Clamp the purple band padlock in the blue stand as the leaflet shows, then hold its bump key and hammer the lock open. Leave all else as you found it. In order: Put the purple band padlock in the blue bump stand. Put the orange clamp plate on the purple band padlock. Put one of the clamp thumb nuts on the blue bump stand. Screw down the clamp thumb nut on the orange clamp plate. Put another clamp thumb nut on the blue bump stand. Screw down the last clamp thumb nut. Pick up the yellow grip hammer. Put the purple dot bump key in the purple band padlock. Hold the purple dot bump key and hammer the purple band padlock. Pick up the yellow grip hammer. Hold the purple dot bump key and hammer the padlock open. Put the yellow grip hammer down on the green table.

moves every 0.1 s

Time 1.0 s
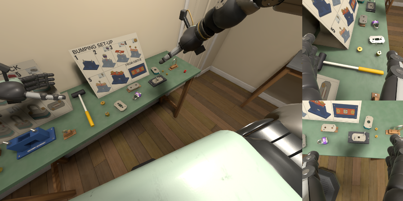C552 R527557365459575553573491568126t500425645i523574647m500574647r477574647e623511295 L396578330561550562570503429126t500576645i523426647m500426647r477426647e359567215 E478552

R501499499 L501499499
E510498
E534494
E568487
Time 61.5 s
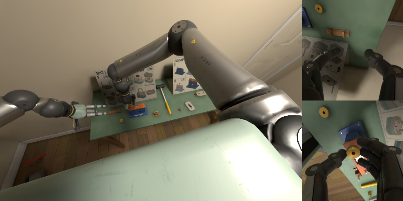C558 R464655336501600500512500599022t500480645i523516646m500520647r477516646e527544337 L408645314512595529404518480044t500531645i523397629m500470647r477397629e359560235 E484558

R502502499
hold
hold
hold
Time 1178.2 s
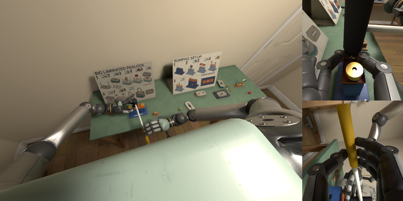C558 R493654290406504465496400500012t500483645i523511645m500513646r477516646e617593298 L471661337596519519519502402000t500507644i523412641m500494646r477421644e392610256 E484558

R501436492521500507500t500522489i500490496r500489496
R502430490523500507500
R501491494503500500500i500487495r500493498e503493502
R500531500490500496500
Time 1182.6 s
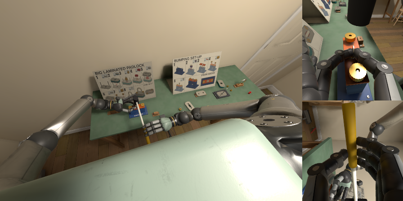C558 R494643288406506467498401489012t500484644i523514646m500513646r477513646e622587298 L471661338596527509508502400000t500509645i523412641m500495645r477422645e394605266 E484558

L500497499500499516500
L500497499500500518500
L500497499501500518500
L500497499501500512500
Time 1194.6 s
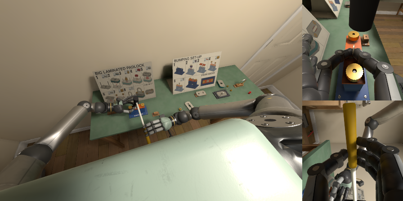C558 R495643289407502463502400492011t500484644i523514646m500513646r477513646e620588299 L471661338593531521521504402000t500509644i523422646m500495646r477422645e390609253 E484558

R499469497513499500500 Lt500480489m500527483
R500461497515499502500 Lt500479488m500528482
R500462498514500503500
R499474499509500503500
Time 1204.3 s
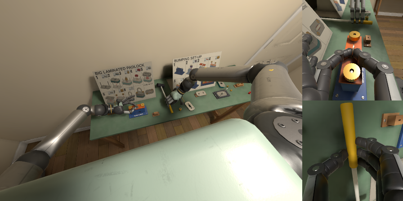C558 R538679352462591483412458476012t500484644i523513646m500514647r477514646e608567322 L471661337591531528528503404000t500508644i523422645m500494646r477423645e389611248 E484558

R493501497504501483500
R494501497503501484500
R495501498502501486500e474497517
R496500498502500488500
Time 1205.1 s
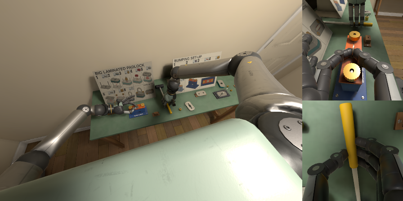C558 R535680352498599490403495475012t500484644i523513646m500514647r477514646e592566332 L472661337591531528528503404000t500508644i523422645m500494646r477423645e389611247 E484558

Rr500488495
hold
hold
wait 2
R500499498
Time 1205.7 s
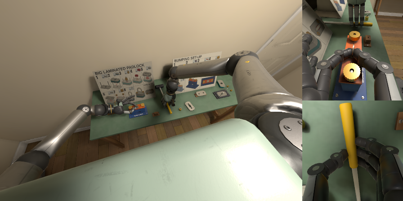C558 R535680352500600490403497475012t500484644i523513646m500514647r477514646e590566333 L472661337591531528528503404000t500508644i523422645m500494646r477423645e389611247 E484558

R500500497
hold
R500499498
hold
hold
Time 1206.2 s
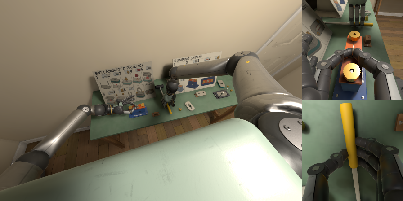C558 R535680351500600490403497475012t500484644i523513646m500514647r477514646e591566333 L472661337591531528528503404000t500508644i523422645m500494646r477423645e389611247 E484558

R500500499500502501500
R500502500501503501500i500492498m500485493
R500503500502503501500
R500502500503503501500
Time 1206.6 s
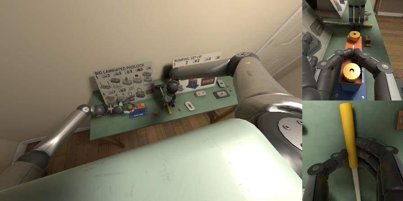C558 R535681351498600492402496479011t500484644i523513646m500514647r477514646e592567332 L472661337591531528528503404000t500508644i523422645m500494646r477423645e389611247 E484558

hold
hold
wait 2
R500500499t500516493i500494498m500489495r500491497
Rt500506498i500498500m500496499r500497499
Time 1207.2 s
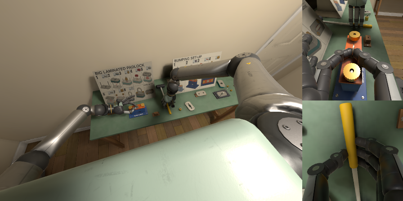C558 R535682352498600493402496480012t500484644i523513646m500514647r477515646e592567332 L472661337591531528528503404000t500508644i523422645m500494646r477423645e389611247 E484558

R500499499t500499500i500501500m500501500r500501500
hold
Rt500499500i500501500
Ri500501500m500501500r500500499
Rt500497500i500503500m500503500r500503500
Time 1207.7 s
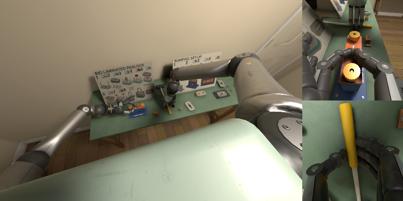C558 R535682352498600493402496480016t500481645i523515647m500516647r477517646e592567332 L472661337591531528528503404000t500508644i523422645m500494646r477423645e389611247 E484558

Rt500493500i500508500m500508500r500507500
Rt500492500i500508500r500508500
Rt500495500r500505500
Ri500503500
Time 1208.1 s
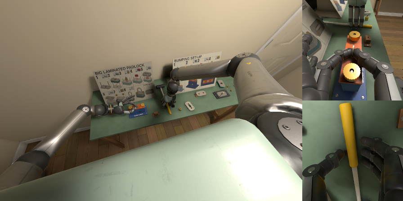C558 R535682352498600493402496480031t500475645i523523647m500523647r477524647e592567332 L472661337591531528528503404000t500508644i523422645m500494646r477423645e389611247 E484558

Ri500502500
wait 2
R500498499
R500493499
R500489499
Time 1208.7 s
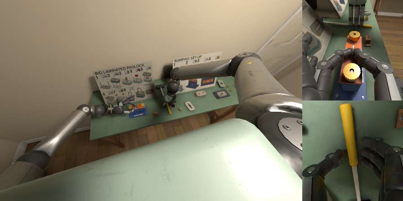C558 R535680352498600493402496480031t500474645i523524647m500524647r477524647e593566332 L472661337591531528528503404000t500508644i523422645m500494646r477423645e389611247 E484558

R500492499
R500496499
hold
hold
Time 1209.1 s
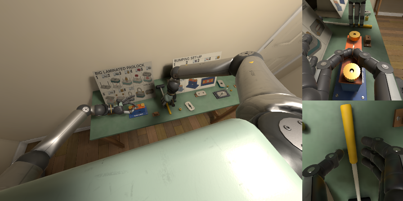C558 R535678352498600493402496480031t500474645i523524647m500524647r477524647e593565332 L472661337591531528528503404000t500508644i523422645m500494646r477423645e389611248 E484558

R500500499502499500500t500502500i500498500m500498499r500498500
R500501498504498500500r500499499
R501502497505498499500t500506498i500497499m500496499r500497499
R501503498506498499500t500501500i500499500m500499500r500499500
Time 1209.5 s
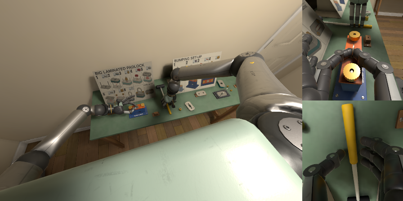C558 R535679351499600499403498477025t500478644i523522646m500521646r477522646e594566331 L472661337591531528528503404000t500508644i523422645m500494646r477423645e389611248 E484558

R500503498506498500500t500503499i500498500m500498500r500498500
R500503498504499500500t500499501i500500501m500501501r500500501
R500505498503499499500m500501500
R500507499m500501500
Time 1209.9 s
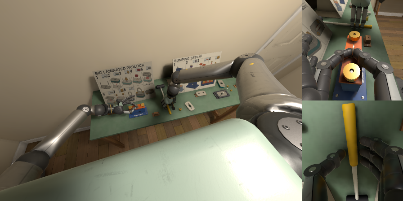C558 R535682351499600505403500475026t500477645i523522647m500521647r477522647e595567331 L472661337591531528528503404000t500508644i523422645m500494646r477423645e389611248 E484558

R500505499
R500502499
Ri500501500
Ri500501500
Rt500502500i500499500m500498500r500498500
Rt500505500i500496501m500495500r500494500
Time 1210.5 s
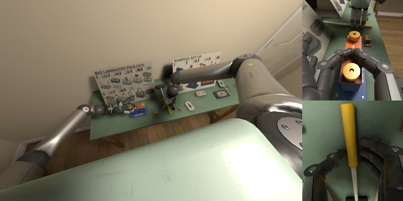C558 R535682351499600504403500475026t500477645i523521646m500521647r477521647e594567331 L472661337591530528528503404000t500508644i523422645m500494646r477423645e389611248 E484558

hold
Rt500505500m500495500r500494500
Rt500505500i500495500m500495500r500494500
Rt500505500i500495500m500495500r500494500
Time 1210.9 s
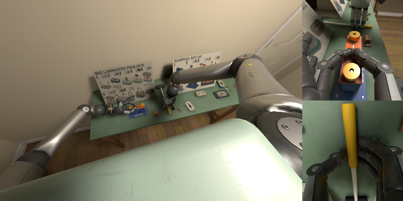C558 R535682351499600504403500475016t500482645i523519647m500516647r477515647e594567331 L472661337591530528528503404000t500508644i523422645m500494646r477423645e389611248 E484558

Rt500501500i500495500m500499500r500499500
Ri500495500
Rt500500499i500495500
Rt500505498i500498499m500497499r500495498
Rt500515495i500494498m500492498r500491497
Rt500522490i500490496m500488496r500487495
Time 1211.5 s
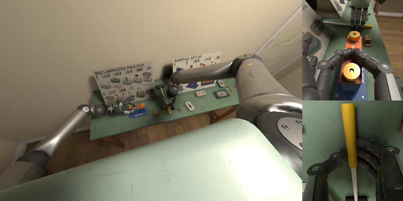C558 R535682352499600504403500475013t500483645i523515646m500514647r477514647e594567331 L472661337591530528528503404000t500508644i523422645m500494646r477423645e389611248 E484558

Rt500524489i500488496m500487495r500486495
hold
hold
Rr500486494
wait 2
R503498499499500503500
R504496500498499507500
